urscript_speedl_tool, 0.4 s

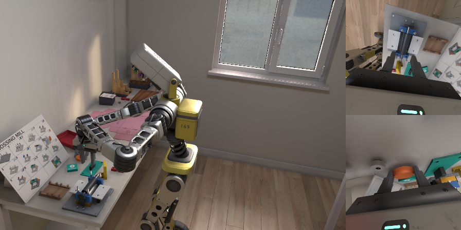R -485 1055 1512, -15 76 -63, 97 0 -24, 53. L -344 844 1175, 1 100 1, -97 0 23, 40. Base. Camera 1072, 3 44 90, 100 -6 0

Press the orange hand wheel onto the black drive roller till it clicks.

speedl(in_tool([-0.026, 0.002, -0.029, -0.01, 0.01, -0.02]), a=5) # right
rq_move(158) # right
speedl(in_tool([0.000, 0.000, 0.000, 0.00, 0.00, 0.00]), a=5) # left
rq_move(162) # left
set_base([0.000, 0.000, 0.000])
